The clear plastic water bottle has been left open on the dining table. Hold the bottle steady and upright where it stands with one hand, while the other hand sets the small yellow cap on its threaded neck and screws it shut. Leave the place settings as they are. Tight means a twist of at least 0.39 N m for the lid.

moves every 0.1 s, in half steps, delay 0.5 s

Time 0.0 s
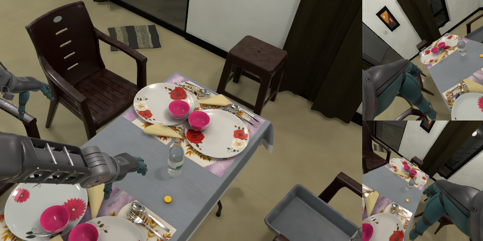C546 R476712390500600500559500581096t515488623i521606624m504606625r487607622e422598322 L395718464500600500441500419096t515512623i521394624m504394625r487393622e305680495

hold
B504500496
B514500485
B527500471
B541501457
B552503446
B560505438
B563507434
B563510433
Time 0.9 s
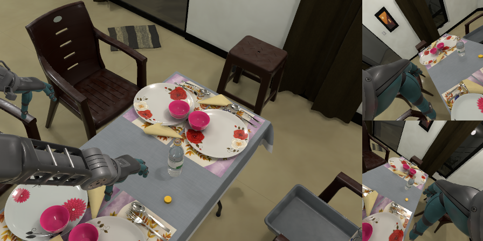C546 R478712388500600500561500579096t515488623i521606624m504606625r487607622e423598322 L399719464500600500439500421096t515512623i521394624m504394625r487393622e308680497

B559513436
B552514443
B541513453
B528510466
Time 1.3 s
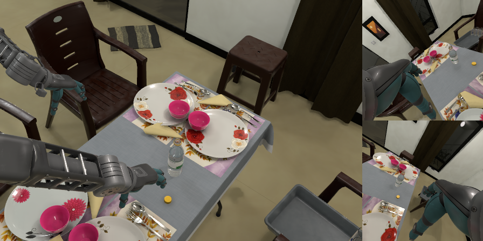C546 R491712381500600500573499569096t515488623i521606624m504606625r487607622e425598324 L425718469500600501427500431096t515512623i521394624m504394625r487393622e338680513

B512505481
hold
hold
hold
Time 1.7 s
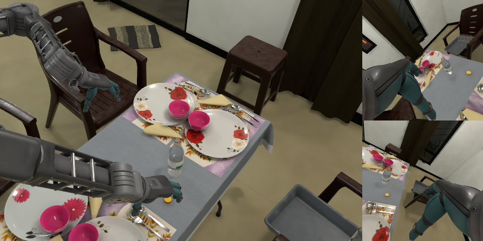C546 R500711374501600500584499555096t515488623i521606624m504606625r487607622e426598329 L451718472500600501416500445096t515512623i521394624m504394625r487393622e375680531

hold
hold
hold
hold
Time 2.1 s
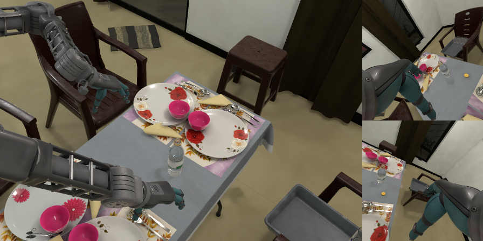C546 R501712370500600500586500550096t515488623i521606624m504606625r487607622e425598330 L456718471500600500414500450096t515512623i521394624m504394625r487393622e387680535

Ri501500500r500494501
Ri502500500m501500500r500467498
Rm502500500r502439474
Ri502500500m502500500r502447453
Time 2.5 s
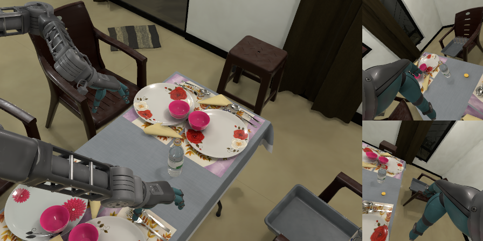C546 R501712371500600500586500551096t515488623i521606624m504606625r487607622e425598330 L457718471500600500414500449096t515512623i521394624m504394625r487393622e387680535

Rr504474452
Rr501494475
hold
Rr500500495
R499502502501500496500t500510501i500486501m500489500 L506502502497500497500t500496501i500505501m500505500r500505500
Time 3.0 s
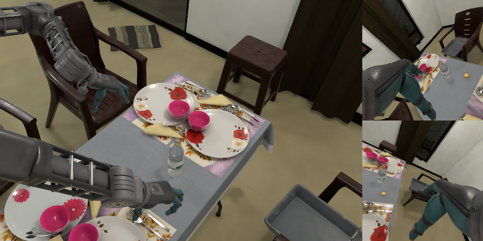C546 R501712371500600500586500550096t515488623i523605624m505606625r487553606e425598330 L457718471500600500414500449096t515512623i521394624m504394625r487393622e387680535

R499508508506500490500t500512501i500485501m500488500 L514508508490498492500
R498514516511498483500t500513501i500488500m500488500 L525516514482496487500t500496501i500505501m500505500r500505500
R498520521516498476500t500512500i500489500m500488500e500548438 L535524520473496481500t500495501m500501500r500503500
R499524525518498470500t500512500i500495500m500488500e501568423 L541526522468496477500t500491502i500505501m500501500
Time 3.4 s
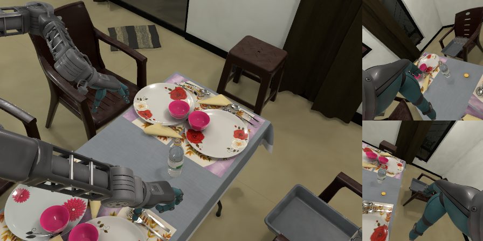C546 R501712371500600500586500550096t515488623i524605624m506606625r490540570e425598330 L457718471500600500414500449096t515512623i521394624m504394625r487393622e387680535

R497528529518498469500t500505500i500495500m500495500 L540528524466496476500t500498500i500501500
R499532536518498469500t500504500i500497500m500496500 L541528522467494475500t500496500i500502500m500502500
R502540546518498470500t500504500 L541528522469494475500t500504499i500498499m500501500
R501550558517496472500t500502500 L539528521469494475500
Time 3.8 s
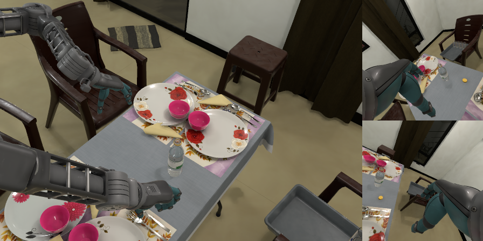C546 R501713373509599506585489551074t515502624i524589625m506593625r490540566e425601327 L461720473507599491415502448093t515508624i521400626m504399625r488399622e384682537

R503556570513496477500t500505500i500496500m500497500 L539526521467496475500e461534507
R506562579509496486500t500499500i499500500m500499500 L539528521466496476500i500499500
R509564583502494494500t500499500i500501500 L539528521466494476500
R512560582497494503500 L540528519469494475500
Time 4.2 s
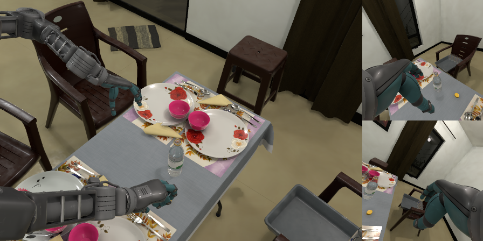C546 R502719380531593519580464549057t515510624i524582626m506583625r490540566e426616312 L470726476524592469417503445084t515502625i521403626m504400625r488400622e374690541

R511558577492496510500 L539528517471494476500
R512556575488496515500e501664520 L539526517470496478500
R512556580486494520500e513644544 L538526519468496477500
R512554586483494523500e530618567 L540528519467494475500
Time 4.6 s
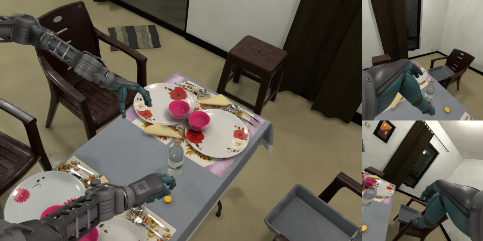C546 R504731395542586527572449547052t515513624i523580626m506581625r490540566e436642305 L479731480539577450419504441090t515506624i521401625m504401625r488400622e367698542

R512554582479494526500 L542532518467494475500
R510550574479494528500 L542532518468494477500
R512548569479496528500 L544532519468494477500
R512542564479496526500 L542530518470494478500
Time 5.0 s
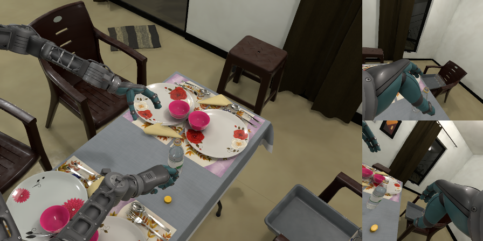C546 R506743410534591523575459552054t515512624i524581626m506581625r490540566e438676306 L487736483552557437421503438090t515506624i521401625m504401625r488400622e362707539

R509534550483496521500 L533526515475494482500
R506524534490498515500 L524518509483496487500
R502512516495500507500 L512508502492498493500
R500504504
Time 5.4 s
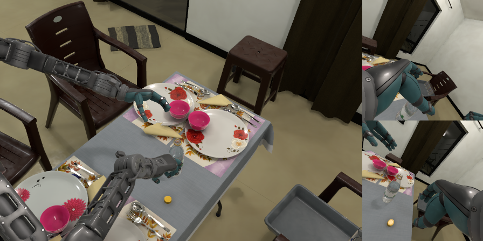C546 R508755426515598510579482559054t515512624i524581626m506581625r490540566e446696321 L497741487562532428424502435090t515506624i521401625m504401625r488400622e361717529

R500500500500500500500 L500500500
hold
hold
R500502500 L500500500
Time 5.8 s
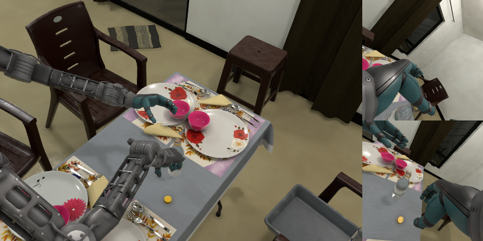C546 R509761436500600500579500561054t515512624i524581626m506581625r490540566e452704337 L503745489566513426426500433090t515506624i521401625m504401625r488400622e365724517

R500510500e501508498 L500508500e498512499
R500520500e501520498 L500520500e498524499
R501532498e501534498 L500534500e499536502
R501544498e500542500 L500544500e500542500
R500556500e497548501 L500556500e501546496
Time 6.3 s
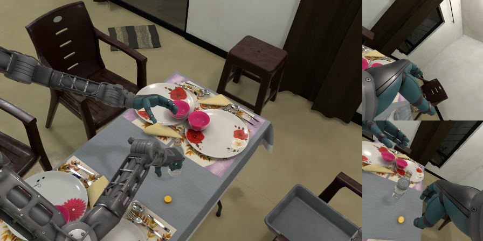C546 R509761436500600500579500561054t515512624i524581626m506581625r490540566e453704338 L503745489567512427426500433090t515506624i521401625m504401625r488400622e366724516

R500554500e497548501 L500554500e500546494
R500548500e499546502 L500546500e499544497
R500542500e500544500 L500542500e499544502
R500542500e500544500 L500542500e499544502
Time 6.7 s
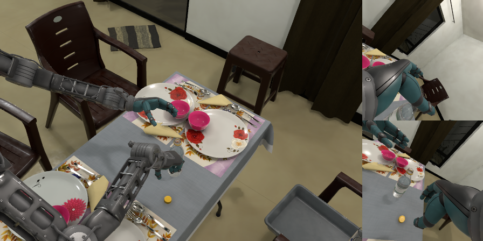C546 R509767436500600500579500561054t515512624i524581626m506581625r490540566e453708338 L503751489567512427426500433090t515506624i521401625m504401625r488400622e366728516

R500542500e500544500 L499544502e500544500
R500542500e500542500 L500544500e500542500
R500542500e500542500 L500542500e500542500
R500540500e500542500 L500540500e500542500
